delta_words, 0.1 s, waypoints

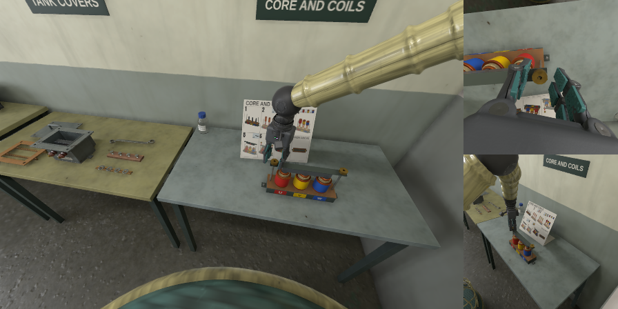R 160 477 485, 0 100 0, -84 0 54, 46. Base. Camera 643, 0 68 73, 100 0 0

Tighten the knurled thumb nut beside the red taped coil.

R right 1 down 1 away 2 ccw 37 close 7 B500500500
